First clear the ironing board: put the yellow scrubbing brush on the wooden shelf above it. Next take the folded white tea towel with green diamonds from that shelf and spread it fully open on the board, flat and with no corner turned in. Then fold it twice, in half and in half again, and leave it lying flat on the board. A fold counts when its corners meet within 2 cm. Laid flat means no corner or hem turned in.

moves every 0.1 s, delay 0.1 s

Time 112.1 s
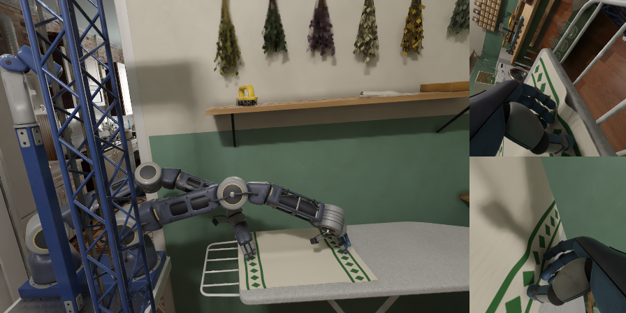C514 R588643458540591496519497598029t510517605i517572605m504543606r490543602e491576442 L499643456525597502479504598033t512494604i518440605m503456605r490457602e408572485

Rt502508500r500496500 Lm500505499r500504500
Rt502509499 Lt501480498i500508498m500504497r500495500
Rt503510499 Lt503464492i499516495m501507495r500494500
Rt503509499 Lt505454484i499523492m501509494r500496500
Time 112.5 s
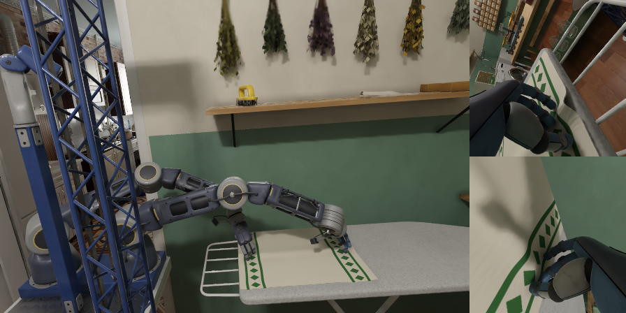C514 R588644459541591496519496598020t510523605i517572605m504538606r490538602e491576442 L499643456525597502479504598022t511487604i518444604m504462603r489458602e408572485

Rt502507500i500499501 Lt505465485i499519493m501510496r500502500
Rt502506500 Li500512496r500505500
Rt502507500 L499502499t503475487i500512496r500505500
Rt502507499 Lt503473486i500514495r500504500
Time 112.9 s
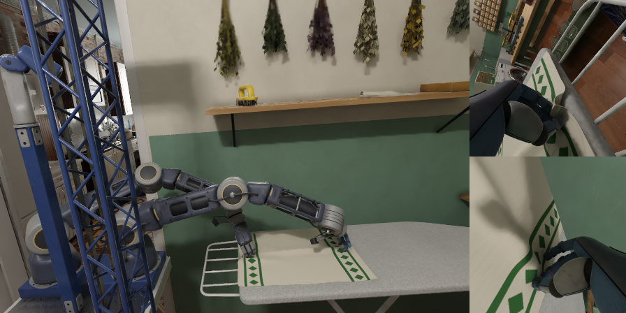C514 R588643459541591496518496598014t511528605i517572605m504538606r490538602e491576442 L499644456525597502479504598000t514469601i517456602m503463604r489459602e408573485

Rt502508499i501500500 Lt503472485i500515493
Rt502508499 Li501516493
Lt504471484i499516492m502510493
Rt502508499
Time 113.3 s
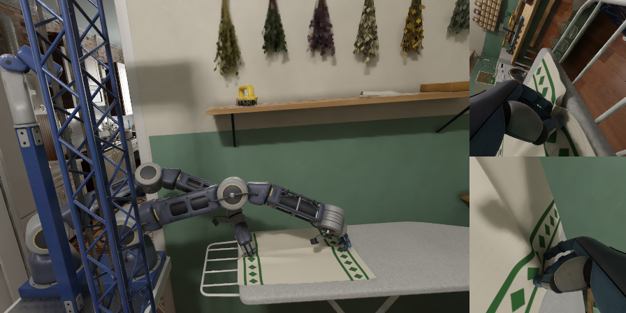C514 R588643458541591496518496598012t511532605i517573605m504539606r490538602e491576442 L499644456525597501479504598000t514469602i517457603m503463605r489462602e408573485

Rt502508499r499504500 Li499517491
Rt503519493i500490500m500493496r500511500 L498503498t503470483
Rt505532483i500481498m501489493
R499503499t507541474i500473496m502486491r500505500
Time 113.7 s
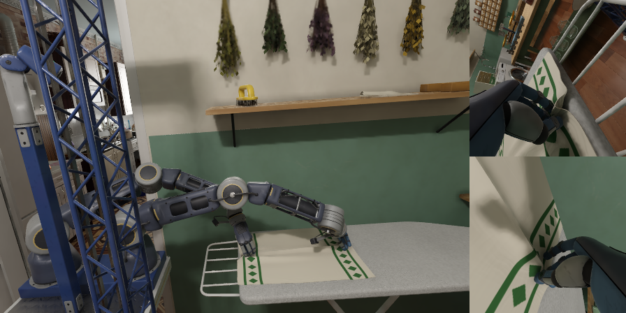C514 R588643459541591496518496598002t513541604i517572605m503539606r489545602e491576442 L499644456525597501479504598000t514469602i518457603m503463605r489462602e408573485

Rt504527481
Rt502512491m500496498
Rt502507495m500499500
hold
R498503496 L498502498
R497497494t502508494 L497496498
